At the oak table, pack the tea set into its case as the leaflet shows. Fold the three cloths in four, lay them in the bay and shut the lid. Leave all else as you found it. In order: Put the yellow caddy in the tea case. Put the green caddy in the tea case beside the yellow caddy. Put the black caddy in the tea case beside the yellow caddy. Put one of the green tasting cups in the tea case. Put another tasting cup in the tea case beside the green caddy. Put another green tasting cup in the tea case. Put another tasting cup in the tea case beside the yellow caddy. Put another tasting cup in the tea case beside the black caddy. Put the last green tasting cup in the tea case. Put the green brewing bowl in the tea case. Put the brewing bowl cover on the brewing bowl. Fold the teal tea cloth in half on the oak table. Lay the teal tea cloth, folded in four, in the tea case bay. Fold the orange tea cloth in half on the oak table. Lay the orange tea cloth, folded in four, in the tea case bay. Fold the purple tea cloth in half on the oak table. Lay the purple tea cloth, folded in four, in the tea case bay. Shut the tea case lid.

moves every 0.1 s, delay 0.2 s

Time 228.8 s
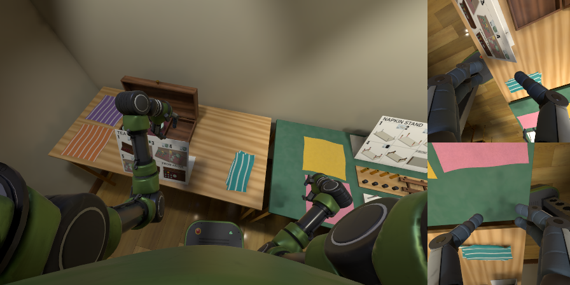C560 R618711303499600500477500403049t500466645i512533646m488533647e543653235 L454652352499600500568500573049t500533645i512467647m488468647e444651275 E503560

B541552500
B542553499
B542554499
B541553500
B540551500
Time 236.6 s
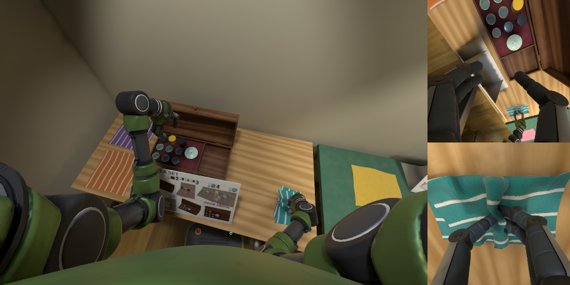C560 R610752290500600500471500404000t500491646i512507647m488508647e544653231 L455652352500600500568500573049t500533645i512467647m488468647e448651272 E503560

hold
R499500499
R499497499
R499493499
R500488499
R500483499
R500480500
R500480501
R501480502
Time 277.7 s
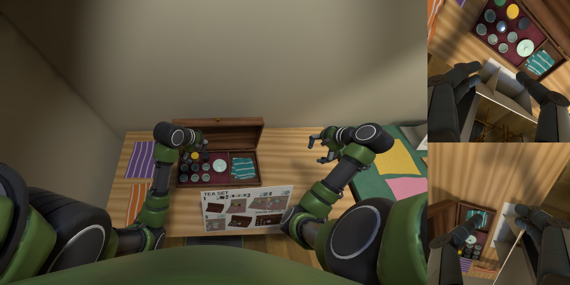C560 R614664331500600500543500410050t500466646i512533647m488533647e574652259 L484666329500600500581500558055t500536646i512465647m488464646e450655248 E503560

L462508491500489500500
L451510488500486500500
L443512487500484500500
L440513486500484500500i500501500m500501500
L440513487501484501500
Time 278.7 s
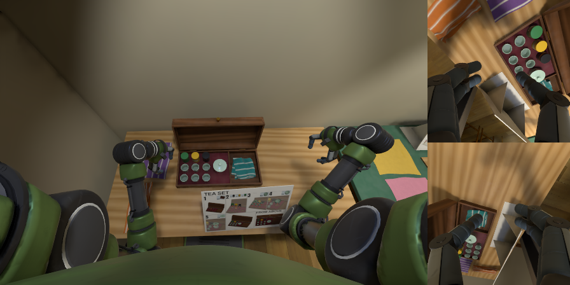C560 R614663331500600500543500410050t500466646i512533647m488533647e575652259 L450674322501600500558500582054t500536646i512465647m488465646e454653230 E503560

L442519485500484501500
L446524483500484501500
L455533480500485501500
L463542478500486501500
L469548476499487501500
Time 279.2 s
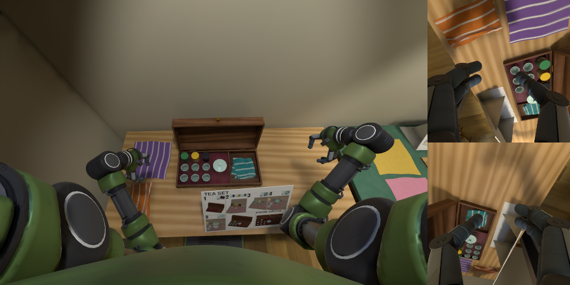C560 R614663331500600500543500410050t500466646i512533647m488533647e574652259 L422682316501600500533499594053t500536646i512466647m488465646e461653230 E503560

L472550476499488501500
L474551476500488501500
L474551476500488501500
L474551475500488501500
L475551475500489501500
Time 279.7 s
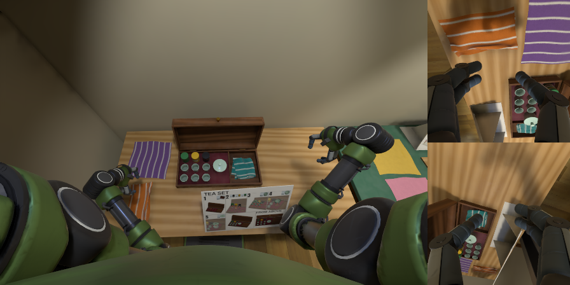C560 R614663331500600500543500410050t500466646i512533647m488533647e574652259 L408702306501600500513500599053t500536646i512466647m488465646e468651230 E503560

L480552476500490501500
L486554478500492501500
L493556480500494501500
L498557482500496500500
L500551487500497500500
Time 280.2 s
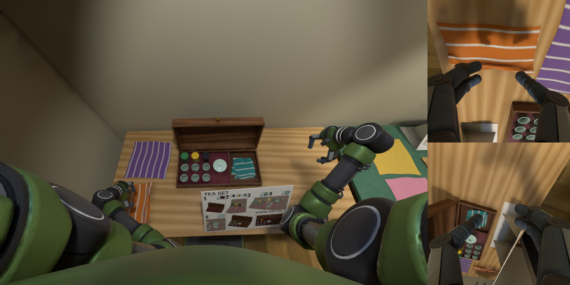C560 R614663331500600500543500410050t500466646i512533647m488533647e574652259 L398726296501600500497500600053t500536646i512466647m488465646e471652234 E503560

L501542491
L501530496
L500521498
L499514499
L500510499
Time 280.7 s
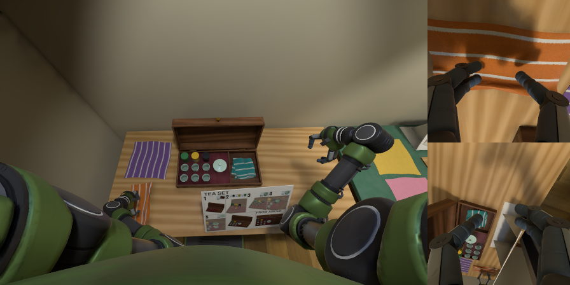C560 R614664331500600500543500410050t500466646i512533647m488533647e575652259 L398747291501600500493500600053t500535646i512466647m488465646e468653238 E503560

L500508499
L500506499
L500505499
L499503499
hold
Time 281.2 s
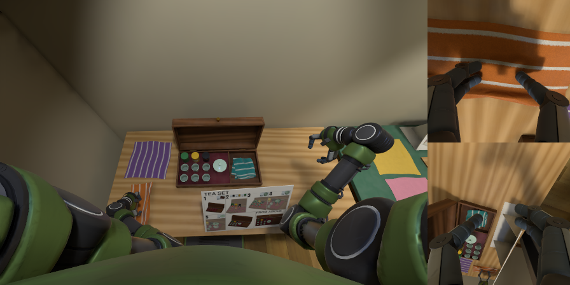C560 R614663331500600500543500410050t500466646i512533647m488533647e574652259 L398752290501600500493500600053t500535646i512466647m488465646e466653239 E503560

hold
Lm500501500
hold
Lt500500499
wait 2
Lt500495500i500505500m500505500
hold
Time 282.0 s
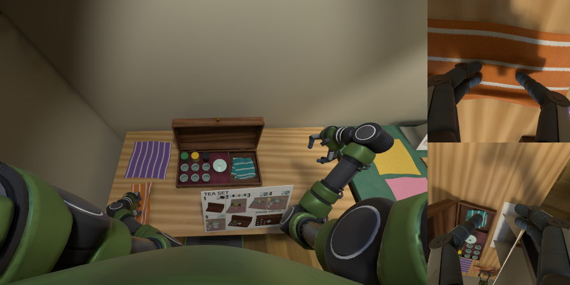C560 R614664331500600500543500410050t500466646i512533647m488533647e574652259 L398752290500600500493500600053t500535645i512466646m488466646e465653239 E503560

hold
Lt500496500i500505500m500505500
Lt500496500
Lt500496500i500505500m500505500
Lt500496500m500504500
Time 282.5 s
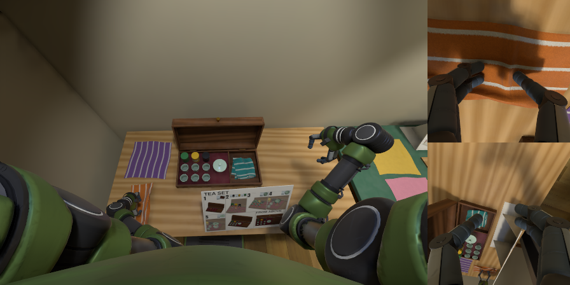C560 R614664331500600500543500410050t500466646i512533647m488533647e574652259 L398752291500600500493500600043t500530645i512470646m488470646e465653239 E503560

Lt500496500i500504500m500504500
Lt500496500i500504500m500504500
Lt500496500i500504500m500504500
L500502499500500500500t500496500i500504500m500504500
Lt500496500i500504500m500504500
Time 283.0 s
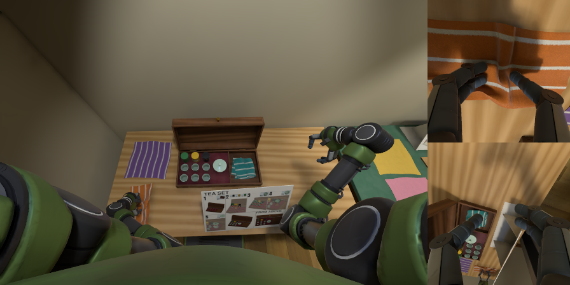C560 R614664331500600500543500410050t500466646i512533647m488533647e574652259 L398752291500600500493500600033t500525645i512475646m488475646e465653239 E503560

Lt500496500i500504500m500504500
Lt500496501i500504501m500504501
Lt500496501i500504501m500504501
Lt500496500i500504500m500504500
Lt500495500i500505500m500505500
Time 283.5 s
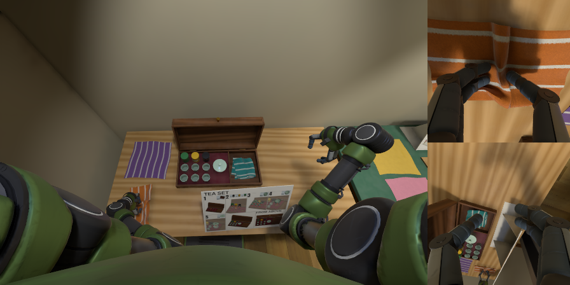C560 R614664331500600500543500410050t500466646i512533647m488533647e574652259 L398752291500600500493500600023t500520645i512480646m488480647e465653239 E503560

Lt500495500i500505500m500506500
Lt500495500i500505500
Lt500495500i500505500m500505500
Lt500495500i500505500m500505500
Lt500495500i500505500m500505500
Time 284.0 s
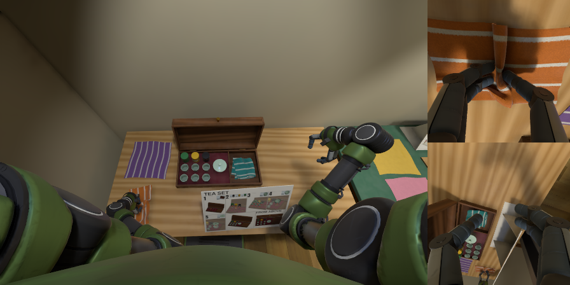C560 R614664331500600500543500410050t500466646i512533647m488533647e574652259 L398752291500600500493500600011t500514645i512486647m488486647e465653239 E503560

Lt500495500i500505500m500505500
Lt500495500i500505500m500505500
Lt500500499i500506500m500506500
Lt500500499i500507499m500507499
Lt500495498i500505498m500505498
Lt500483493i500511495m500511495
Lt500474487i500517491m500517491
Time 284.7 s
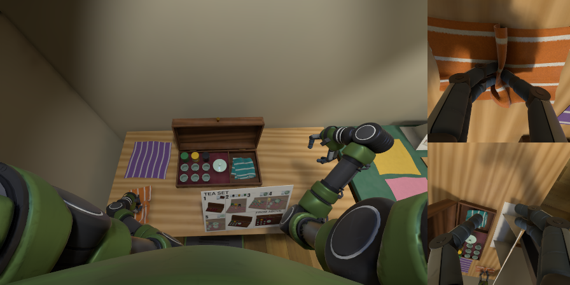C560 R614664331500600500543500410050t500466646i512533647m488533647e574652259 L398752291500600500493500600003t500512646i512492647m488492648e465653239 E503560

Lt500471484i500521489m500520489
hold
hold
Lt500473484
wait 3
L501500498
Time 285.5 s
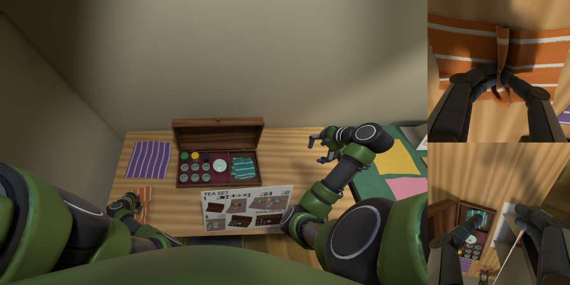C560 R614664331500600500543500410050t500466646i512533647m488533647e574652259 L398752291500600500493500600000t500510645i512493647m488493646e465653239 E503560

L501497498
L500493499
L499489499
L500484500
L500481500
L500480501
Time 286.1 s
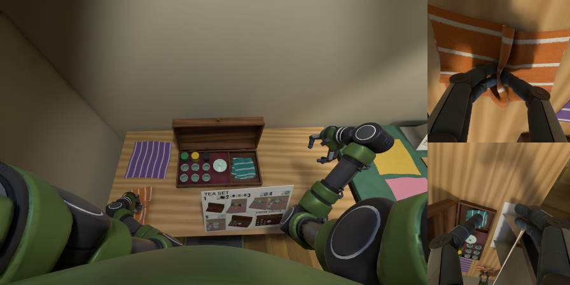C560 R614663331500600500543500410050t500466646i512533647m488533647e575652259 L398749290500600500493500600000t500509645i512493647m488493646e467653238 E503560

L500479502
L499475504
L499469505
L499466507500501500500
L500464508500502500500
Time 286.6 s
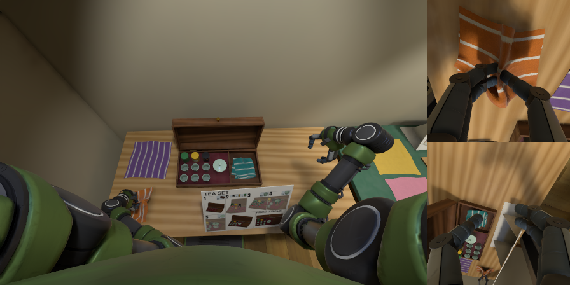C560 R614663331500600500543500410050t500466646i512533647m488533647e574652259 L398740292500600500493500600000t500509645i512493647m488493646e470652237 E503560

L499464510500503500500
L499465512500505500500
L500466514500506499500
L501468517500508499500
L505470519500510500500
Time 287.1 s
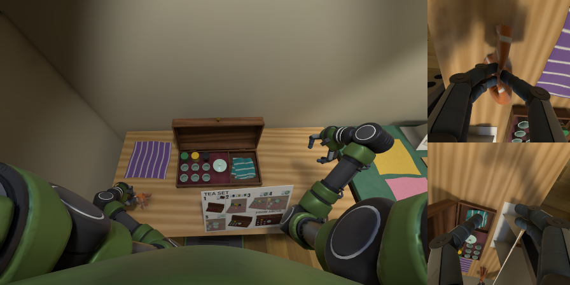C560 R614663331500600500543500410050t500466646i512533647m488533647e574652259 L398724296500600500497500600000t500509645i512493647m488493646e471652234 E503560

L509473521500512500500
L514477523500513500500
L517480525501514499500
L518482526501515499500
L519483526501516499500
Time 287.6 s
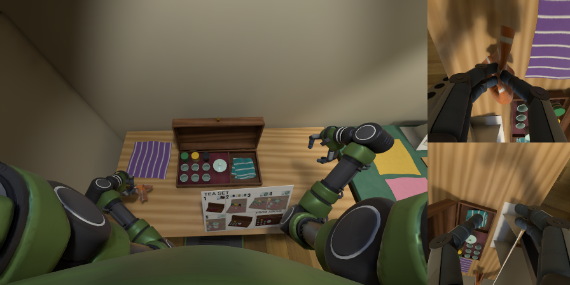C560 R614663331500600500543500410050t500466646i512533647m488533647e575652259 L402712306500600499514501599000t500509645i512493647m488493646e467652234 E503560

L519483526500516500500
L518483526500516500500
L516485522500514500500
L513488518500511499500
L510491512500508499500
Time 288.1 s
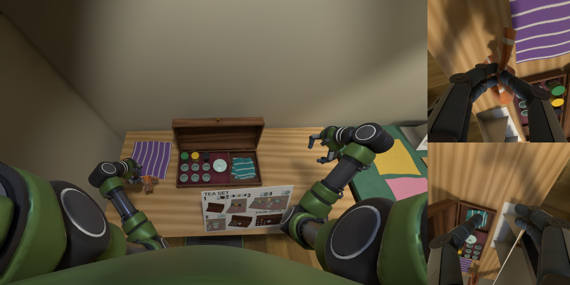C560 R614663331500600500543500410050t500466646i512533647m488533647e574652259 L410704318499600500537501593000t500509645i512493647m488493646e460654235 E503560

L507494508501506499500
L503496504
L501498501
hold
hold
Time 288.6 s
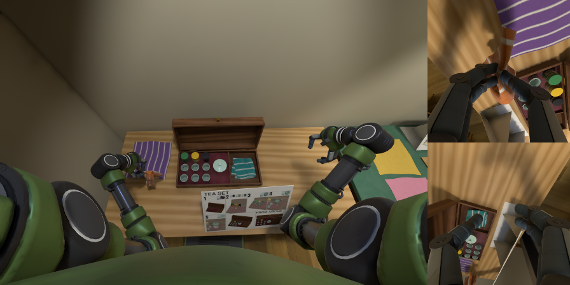C560 R614663331500600500543500410050t500466646i512533647m488533647e574652259 L414701323500600500547500588000t500509645i512493647m488493646e457654238 E503560

hold
hold
hold
hold
hold
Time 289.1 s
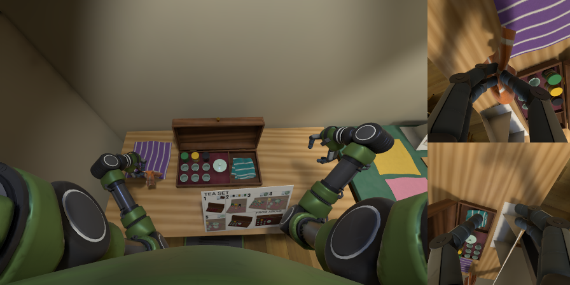C560 R614663331500600500543500410050t500466646i512533647m488533647e574652259 L414701323500600500547500588000t500509645i512493647m488493646e456654238 E503560

Lt500474485
hold
hold
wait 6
L508498502500503500500
L518496506500506500500
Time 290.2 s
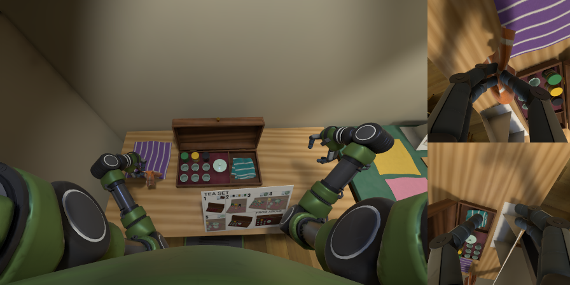C560 R614663331500600500543500410050t500466646i512533647m488533647e574652259 L414701323500600500547500588000t500509645i512493647m488493646e457654238 E503560

L532494511500511500500
L541492515500515500500
L547490517500517500500
L548490518500518500500
L549490518500517499500
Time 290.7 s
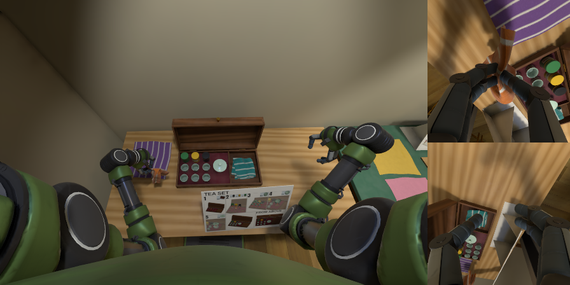C560 R614663331500600500543500410050t500466646i512533647m488533647e574652259 L425699327500600500559500581000t500509645i512493647m488493646e455654237 E503560

L549490518500517499500
L549490517500517499500
L549491516501517499500
L550493514501515498500
L551496510501513497500
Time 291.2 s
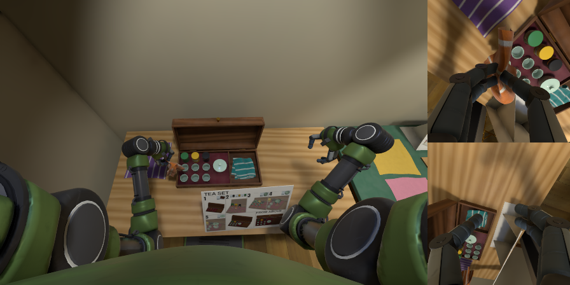C560 R614663331500600500543500410050t500466646i512533647m488533647e574652259 L447695335499600500578501563000t500509645i512493647m488493646e451655241 E503560

L552498508501512496500
L552499506501511496500
L552499506501510496500
L552499506501510496500
L552499506501510495500
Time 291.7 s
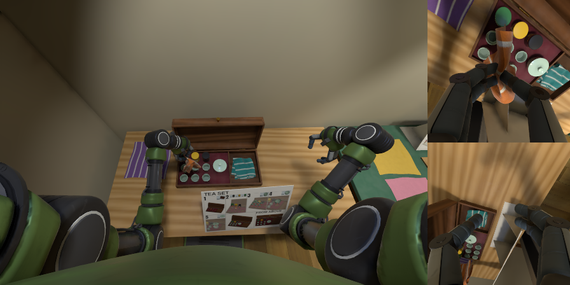C560 R614663331500600500543500410050t500466646i512533647m488533647e574652259 L470694340503600501589497546000t500508645i512493647m488493646e450655246 E503560

L552499506501510495500
L552499506501510496500
L552499506501510496500
L551499506501511496500
L551499506501510496500
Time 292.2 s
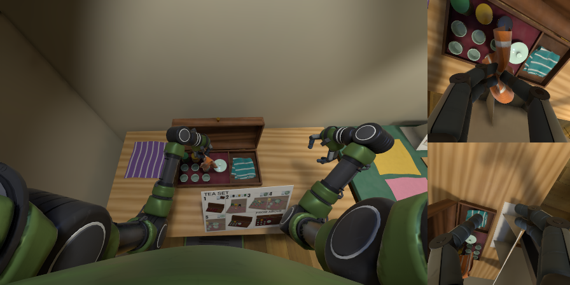C560 R614664331500600500543500410050t500466646i512533647m488533647e574652259 L493693344509600501594492532000t500508645i512493647m488493646e451655254 E503560

L552500505501510496500
L552501504501509496500
L552502504501507496500
L552502503501506496500
L552503503502505496500
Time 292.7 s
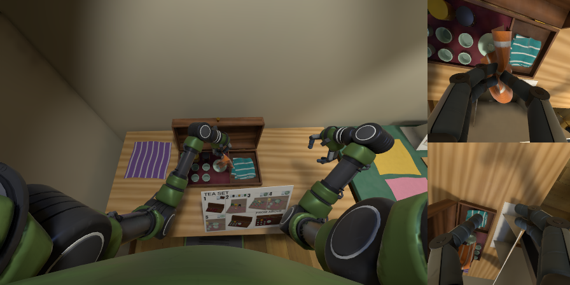C560 R614664331500600500543500410050t500466646i512533647m488533647e574652259 L517694346514599500597486518000t500508645i512493647m488493646e457653264 E503560

L551503502502505496500
L551504502502505496500
L551504502501505496500
L552504503501505496500
L549504503501504496500
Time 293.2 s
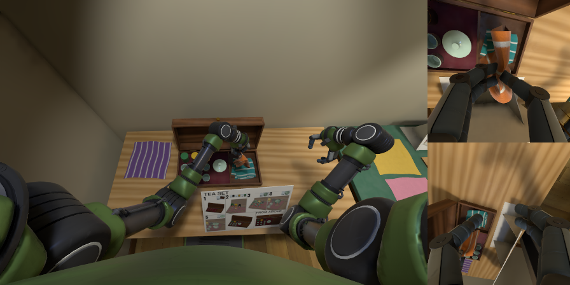C560 R614664331500600500543500410050t500466646i512533647m488533647e574652259 L540696348519598501598481509000t500508645i512493647m488493646e465650272 E503560

L533502501501503497500
L515501500
hold
hold
hold
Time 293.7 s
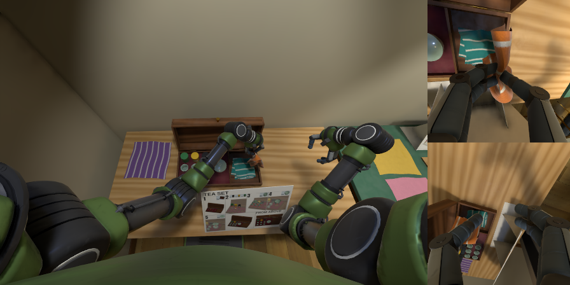C560 R614664331500600500543500410050t500466646i512533647m488533647e574652258 L556697349522597501597478505000t500508645i512493647m488493646e474646279 E503560

hold
hold
L516507500500501499500
L532515500501501497500
L543523500501501495500
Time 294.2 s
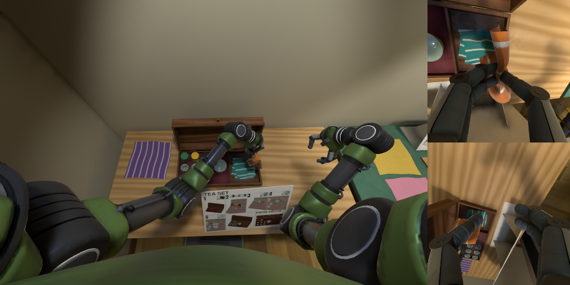C560 R614664331500600500543500410050t500466646i512533647m488533647e574652258 L556698350523597501597477505000t500508645i512493647m488493646e474646279 E503560

L542527500501500493500
L533528500500500492500
L522527499500500491500
L512521499501500492500
L506515499501500493500
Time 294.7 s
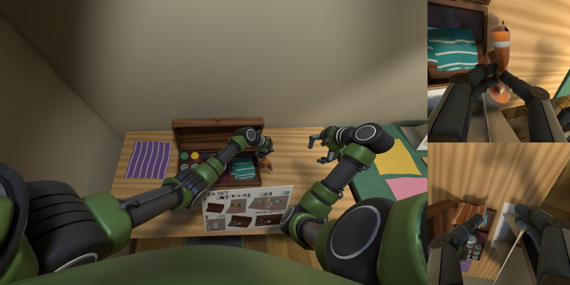C560 R614664331500600500543500410050t500466646i512533647m488533647e574652258 L573708350531595501595469503000t500508645i512493646m488493646e483640285 E503560

L499511499
L494509499500500497500
L488510499500499498500
L483513499500499498500
L480515498500500498500
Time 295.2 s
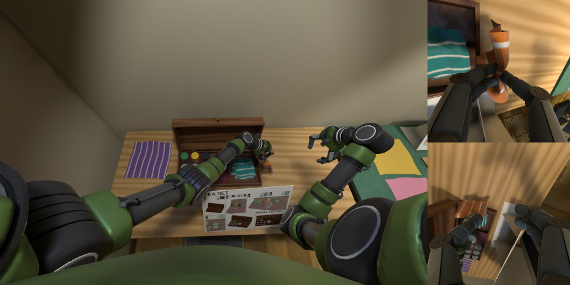C560 R614664331500600500543500410050t500466646i512533647m488533647e574652258 L575715350538592501592462503000t500508645i512493646m488493646e485637288 E503560

L479515498
L479513498
L479512498500500501500
L478512498500500503500
L478511498500500504500
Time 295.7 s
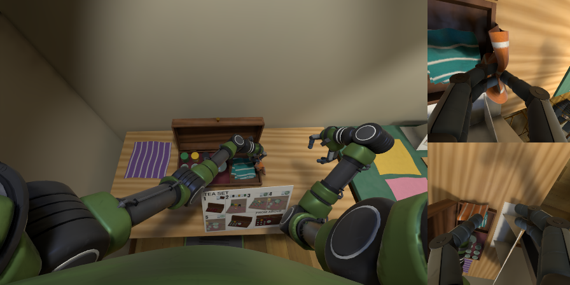C560 R614664331500600500543500410050t500466646i512533647m488533647e574652258 L567722350540592501592460504000t500508645i512493646m488493646e481640287 E503560

L478511499500500504500
L478512498500500504500
L478512498500500504500
L479512498500500505500
L480513498500500505500
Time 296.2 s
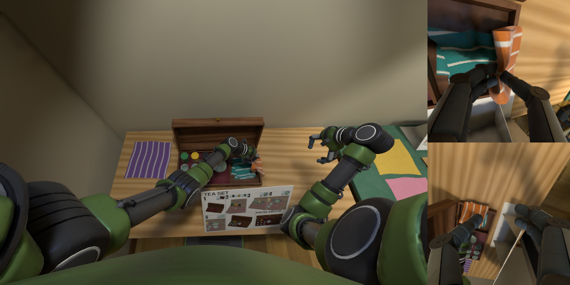C560 R614664331500600500543500410050t500466646i512533647m488533647e574652258 L557728350535594501594465504000t500508645i512493646m488493646e477642285 E503560

L481514498500500506500
L480515498500500506500
L480515499500500506500
L480515499500500506500
L482514499500500506500
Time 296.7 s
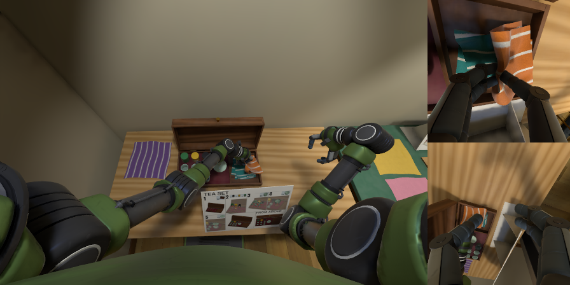C560 R614664331500600500543500410050t500466646i512533647m488533647e574652258 L549734349527596501596473504000t500508645i512493646m488493646e475643285 E503560

L484513498500500505500
L487511498500500504500
L490508498500500503500
L493505499500500503500
L496502499
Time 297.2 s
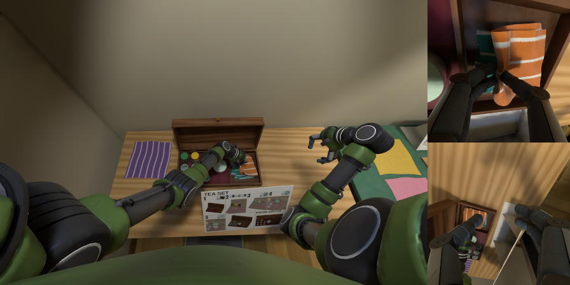C560 R614664331500600500543500410050t500466646i512533647m488533647e574652258 L542740349519598500598481504000t500508645i512493646m488493646e474643286 E503560

hold
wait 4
L499498499
hold
hold
hold
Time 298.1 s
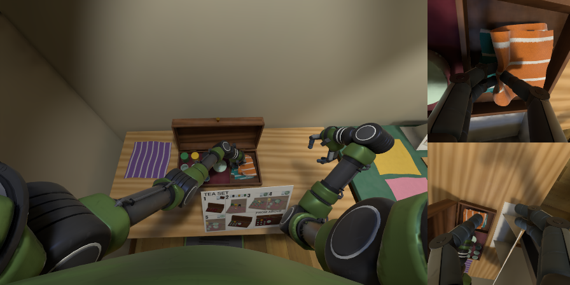C560 R614664331500600500543500410050t500466646i512533647m488533647e574652258 L540741349517599500598483504000t500508645i512493646m488493646e475642286 E503560

L499498499t500477487i500517491m500517491
Lt500488493i500509495m500509495
L498496499t500505499i500494499m500493499
L497494499t500505501i500495500m500495500
L496492498t500514502i500486501m500486501
L494491498t500509502i500492501m500492501
L493490499t500509501i500491501m500491501
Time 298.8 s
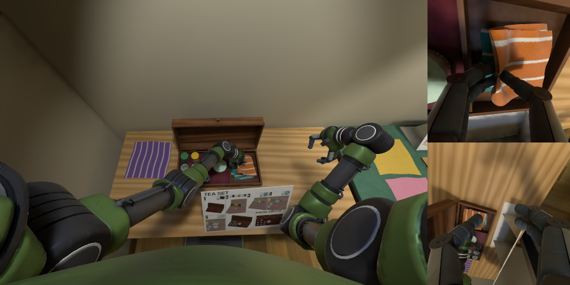C560 R614664331500600500543500410050t500466646i512533647m488533647e574652258 L540740349517599500598483504004t500511644i512490646m488490645e474643285 E503560

L493489499t500504500i500496500m500496500
L492487499
L491483499
L490479498
R498499499 L491476499t500501500i500499500m500499500
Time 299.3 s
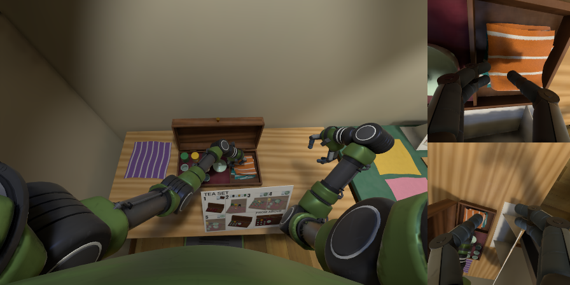C560 R614664331500600500543500410050t500466646i512533647m488533647e574652258 L538736349517599501598483504026t500522646i512479647m488479647e471646281 E503560

R493498502500499500500 L492474498
R487496506500498500500 L494471498t500504500i500496500m500496500
R478495512500497500500 L495463496500499501500
R471493516500496500500t500501500 L494454496500498502500
R467492519500496500500 L492448495499497503500t500504500i500496500m500496500
